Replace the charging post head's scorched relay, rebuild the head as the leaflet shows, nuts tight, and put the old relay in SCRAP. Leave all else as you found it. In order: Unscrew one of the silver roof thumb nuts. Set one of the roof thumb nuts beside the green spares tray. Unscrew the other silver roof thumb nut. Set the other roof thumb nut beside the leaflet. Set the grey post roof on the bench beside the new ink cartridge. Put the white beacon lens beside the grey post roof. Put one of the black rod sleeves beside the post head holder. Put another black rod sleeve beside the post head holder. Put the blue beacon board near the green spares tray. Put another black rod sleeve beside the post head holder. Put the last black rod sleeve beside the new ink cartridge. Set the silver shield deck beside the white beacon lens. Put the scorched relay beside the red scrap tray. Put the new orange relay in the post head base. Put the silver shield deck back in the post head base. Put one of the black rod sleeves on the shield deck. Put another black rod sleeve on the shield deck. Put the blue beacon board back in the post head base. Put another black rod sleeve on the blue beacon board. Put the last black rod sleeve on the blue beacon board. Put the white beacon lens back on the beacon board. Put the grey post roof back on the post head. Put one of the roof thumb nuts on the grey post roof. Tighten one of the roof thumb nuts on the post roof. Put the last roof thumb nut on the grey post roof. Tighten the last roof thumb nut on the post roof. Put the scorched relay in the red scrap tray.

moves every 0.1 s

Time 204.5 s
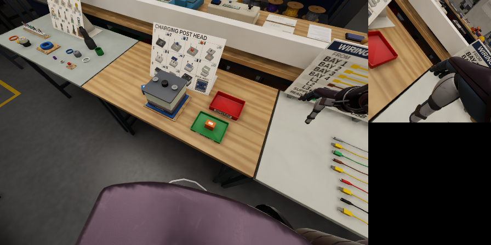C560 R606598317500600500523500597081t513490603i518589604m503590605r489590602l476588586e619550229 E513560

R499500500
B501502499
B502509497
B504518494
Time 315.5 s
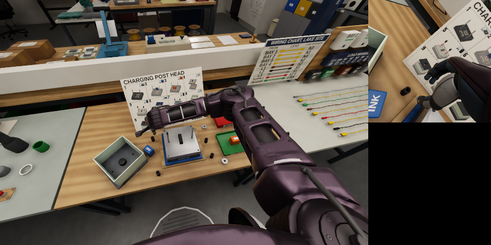C551 R463634343499600501447499585033t513517604i520562606m506562605r492533555l482532550e539569320 E487552

R514478496500482500500
R515478495499481499500e523475502
R515479495499481499500e524476500
R516480495500482500500e524478498
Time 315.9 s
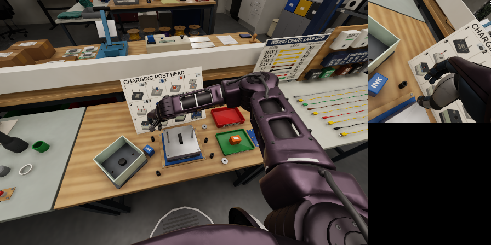C551 R470625342500600501425500567033t513517604i520562606m506562605r492533555l482532550e550559320 E487552

R517481494500482500500e523477497
R517481494499482499500
R518482494499482499500
R519483494500482500500
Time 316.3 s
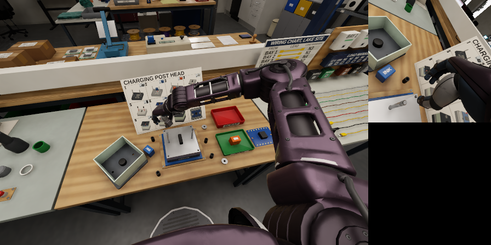C551 R478618340500600500410500544033t513517604i520562606m506562605r492533555l482532550e559550319 E487552

R520484494500481500500
R521486494500482500500
R522488494500482500500
R523492493499481499500
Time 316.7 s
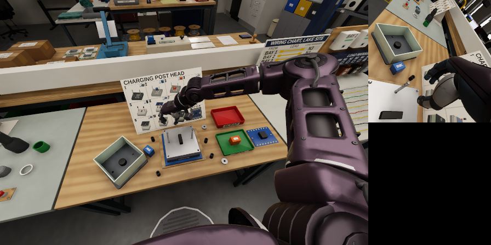C551 R487612338499600501402499519033t513517604i520562606m506562605r492533555l482532550e568545315 E487552

R523498493500481499500
R522506493500481500500
R516515494500481500500
R510523496500482499500
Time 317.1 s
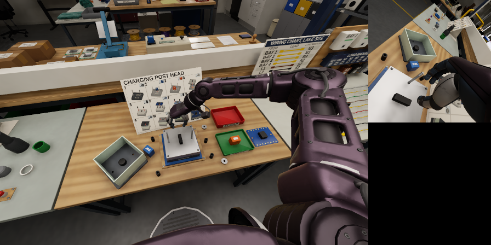C551 R495616335499600501400499491033t513517604i520562606m506562605r492533555l482532550e575552313 E487552

R505531498500486499500e494520503
R501537499500490500500e492522503
R499539499500494500500e491522503
R499535500
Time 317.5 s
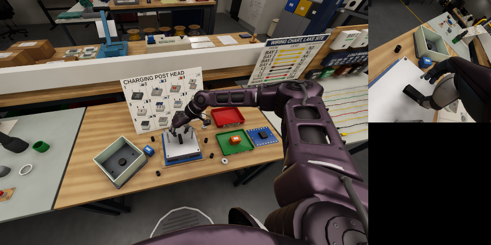C551 R496629335499600500402499478033t513517604i520562606m506562605r492533555l482532550e572560314 E487552

R500521499
R500506499
hold
hold
hold
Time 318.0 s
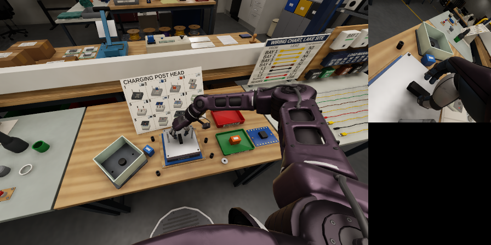C551 R496634335500600500402500478033t513517604i520562606m506562605r492533555l482532550e571563314 E487552

R499508499t500505500i499494500m500495500
R498515499
R498516499500500499500i500494500m500495500
R499513499t500504500i500494500m500495500
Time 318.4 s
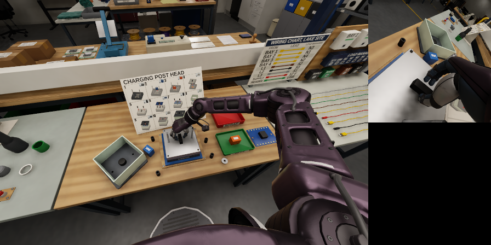C551 R496639335500600500402500478024t513521604i520556606m506557605r492533555l482532550e570566314 E487552

R499508499t500504500i500494500m500495500
R499504499i500494500m500495500
Rt500504500i500494500m500495500
R500500500t500504500i500499500m500495500
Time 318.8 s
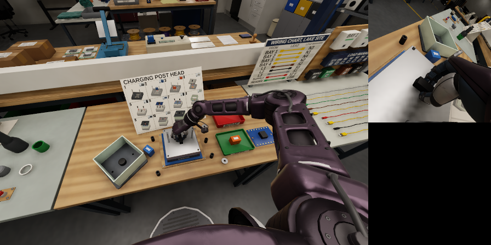C551 R496642335500600500402500478015t513524604i520551606m506552606r492533555l482532550e569568314 E487552

Rt499500500i500499499m500494500
R500500499t500505498i499494498m499497498
Rt501513496i498489497m499494496r500501498l501501498
Rt502521492i498486495m499490494r500500497
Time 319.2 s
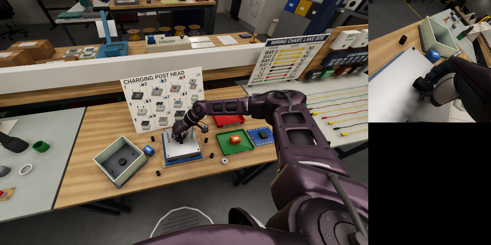C551 R496642335500600500402500478012t513526604i520550606m505550605r492534555l482533550e569568314 E487552

Rt502522492
R500498500i497487495m499490495r500500498l501500498
R500490499r500500498
R500478499r500500498l500500498
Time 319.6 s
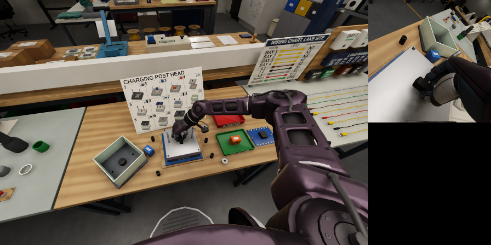C551 R496641335501600500402501478011t513527604i520550606m505550605r492534552l483533547e570567314 E487552

R499462500i498486495r500500498l500500498e508476500
R499449500e510470499
R499443499r500500498l500500498e510467498
R498442499500501500500
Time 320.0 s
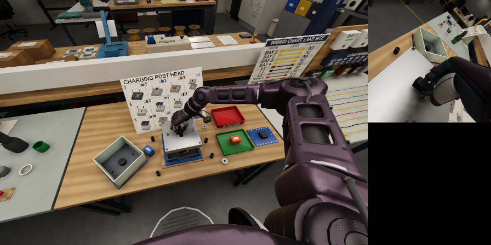C551 R496622335500600500402500478011t513526604i521550606m504550605r492534550l482533545e573556313 E487552

R493444497500502500500
R486448494500503500500
R469463489500506500500r500501499l500501499e483475506
R454482484500508500500e470479511
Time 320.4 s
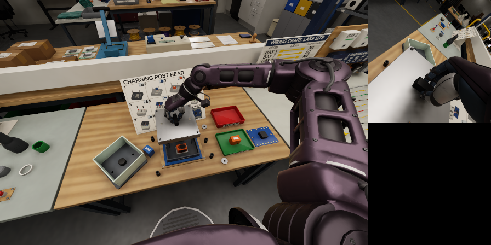C551 R489602333500600501401500484011t512526604i521549606m504550605r492534548l482534544e571545314 E487552

R446497481500509500500e460483513
R446505481500509500500e455487512
R448509482500509501500r500501499l500501499e452487509
R448512482500509501500
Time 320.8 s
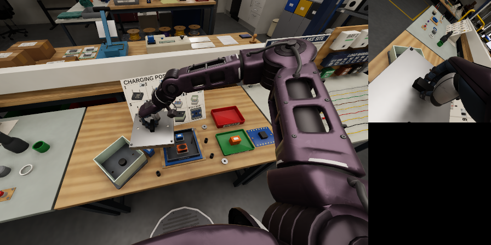C551 R467604326501600500400501497011t512526604i521549606m504550605r492535548l482535543e552539319 E487552

R449515482500509500500
R449518481501509500500e445503501
R449521482501510501500e450517500
R451523483500510501500e451523497
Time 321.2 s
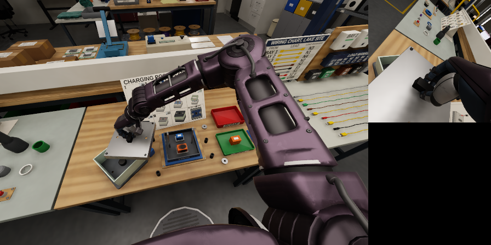C551 R446612319501600500401501510011t512526604i521549606m504550605r492535547l482535542e530541320 E487552

R454527484500509501500
R458531485501509501500e459536492
R467534488501508501500
R478535492501507501500e485551492
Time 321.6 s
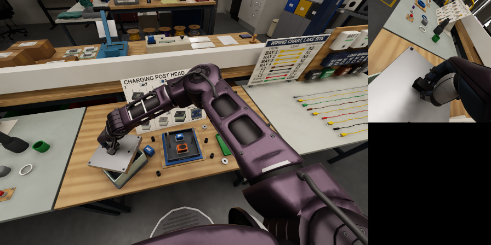C551 R429626313501600500403501523011t512526604i521549606m504550605r492535547l482535542e513554316 E487552

R489529496e497548494
R498520499e502533496
R501510500e503517498
hold
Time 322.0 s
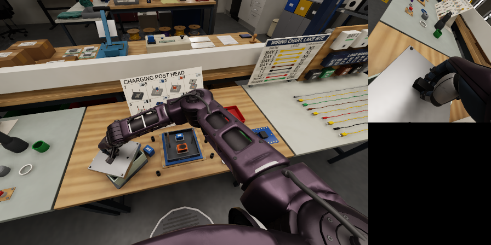C551 R426635312500600500404500526011t512526604i521549606m504550605r492535547l482535542e512569314 E487552

hold
hold
R500502499t502511496i498493497m500495498
R500503499t500500501i500499500m500499500e502507499
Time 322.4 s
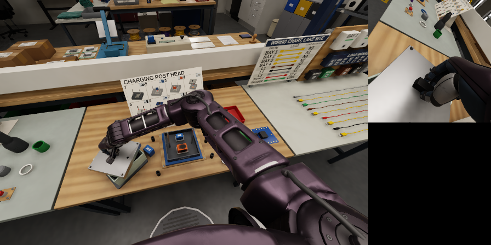C551 R426635312500600500404500526011t512525604i520549606m504550605r492535547l482535542e512569314 E487552

Rt500498500i500502500m500502500e502511498
R501502499t500496500i500505500m500505500
R501501499t501491499i500514499m500511500r500500501l500500501e502508499
R501498499500501499500t501480499i501525498m500521500r500499505l501498504e503508499
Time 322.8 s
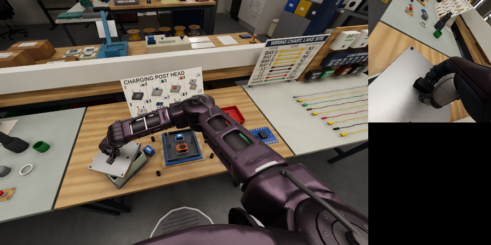C551 R426635312500600500404500527025t512520604i520556605m504557605r492535547l481535543e513573314 E487552

R502485500500503500500t501479499i500526498m500516500r500499504l500499503e506502502
R506471501500507500500t500490500i499514499m501509500l501498505
R520466503500512500500t500499500i499500500r500500502l500499503
R533469506500516500500t500504500i499495501l500499503
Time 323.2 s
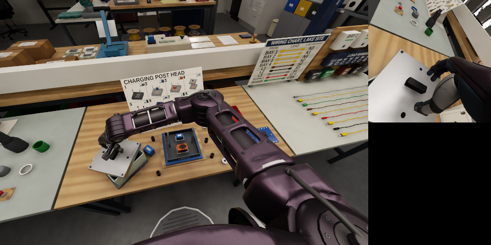C551 R430625313500600500407500536055t513505604i520575604m505570605r492534551l482533547e518570316 E487552

R542476508500518500500t500503500i500495501
R546482509500519499500r500500502l500500501e536486509
R547487509500519499500l501500501e537486507
R547490509500519499500e536483505
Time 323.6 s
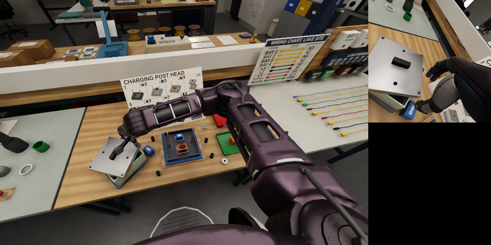C551 R451616317500600500422500563050t513508604i520570605m505570605r492534554l482533549e533565320 E487552

R549493509500519499500r499500502e533475503
R549496509500519499500l500500501e532467502
R549498509500519499500
R550501509499519499500r500500501e529470497
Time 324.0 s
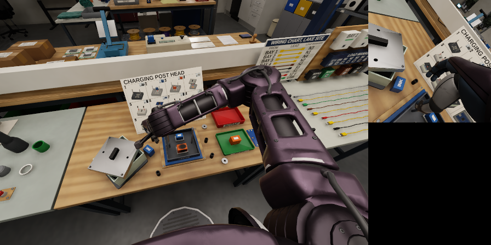C551 R472615322500600501443499582050t513508604i520570605m505570605r491534555l482533550e548555321 E487552

R549504509499519499500e525467495
R548508510500520499500e527479494
R545517508500520499500e527502494
R539524508500518499500e523514495
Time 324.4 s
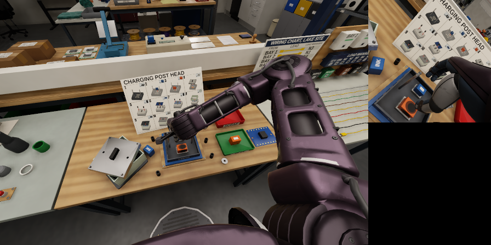C551 R492620326500600500469500595050t513508604i520570605m505570605r492534556l482533550e560548319 E487552

R525538504500513499500
R510547501500508499500
R502547500e493534500
R500540499e493525500
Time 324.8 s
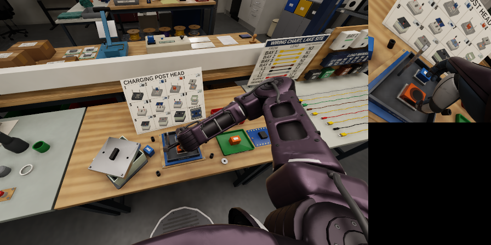C551 R497637327501600500479500598050t513508604i520570605m505570605r492534556l482533550e561561318 E487552

R500523499
R499507499
hold
R499499499
R499500499t500506500i500495500m500495500
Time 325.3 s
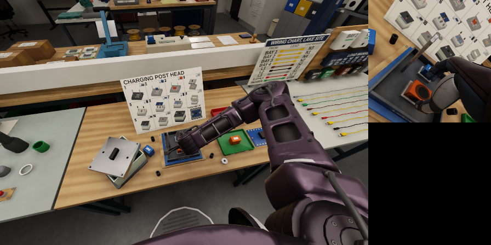C551 R497642327501600500479500598050t513508604i520570605m505570605r492534556l482533550e559565318 E487552

R500507500500500501500
R501514500500499501500i500495500m500495500
R501516499t500504500i500495500m500495500
R500513499t500504500i500495500m500495500
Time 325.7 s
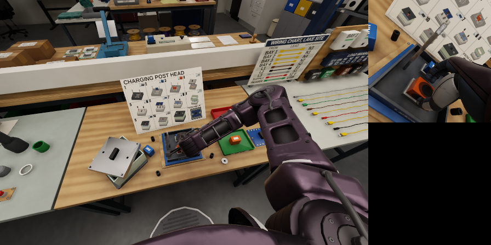C551 R498647327500600500478500597038t513514604i520564605m505564605r492534556l482533550e560568317 E487552

R499508499i500495500m500495500
R498504499t500503500i500495500m500495500
R499501499t500504500i500495500m500495500
Ri500498500m500499500
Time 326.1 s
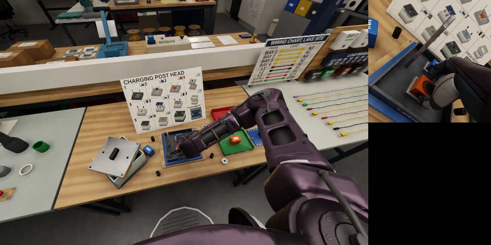C551 R498649327500600500478500597030t513517604i520559605m505559606r492534556l482533550e559570317 E487552

Rt500505499i499498499m500497499
Rt501516496i499492498m499492497r500500498l500500498
Rt502526492i498487496m499487495l501500498
R499498499t503528491i498485496m499486494r500500497
R499490499t503528490i498485496m500485494l501500498
R499479499i499484496r500500498e504485502
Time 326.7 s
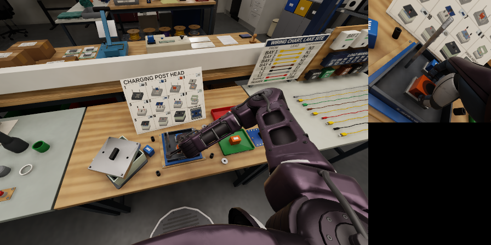C551 R497648327500600500478500597027t513519604i519558605m505558605r492534553l483533548e560569317 E487552

R500466499r500500498l500500498e505474503
R500456499r500500498l500500498e508468502
R499449499e508466500
R500447500r500500498l500500498
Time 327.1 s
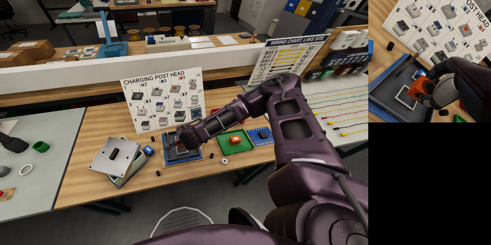C551 R498633327499600500478500597026t513519604i521558605m506558605r492534551l482533546e563557318 E487552

R508449503500501500500e516463493
R518454507500502500500e523459488
R531466513500503500500r500501498l500501499
R541478517500504499500
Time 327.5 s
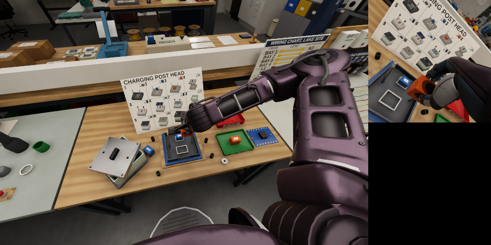C551 R506612331499600500480499598026t513519604i521558605m506558605r492534549l482533544e574542313 E487552

R547489520500504499500
R548496521500503500500
R547502520500503500500r500501499l500501499
R546505520500503500500
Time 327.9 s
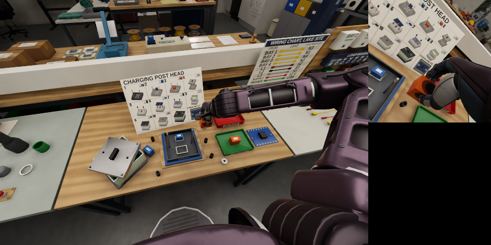C551 R526610340499600500485500599026t513519604i521558605m506558605r492535548l482534544e592543300 E487552

R547508521500503499500e529517471
R547510521500503499500e523515474
R547512520501504500500
R546512520501504500500
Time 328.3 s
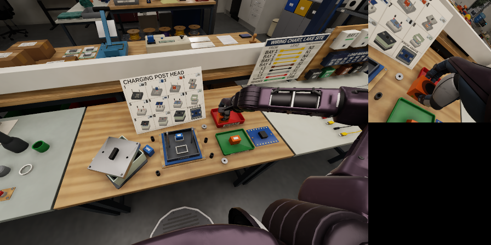C551 R546614349499600500490500599026t513519604i521558605m506558605r492535547l482535543e602548289 E487552

R546514520500503499500
R545516519500503499500
R544518519501503500500
R545519519501504500500
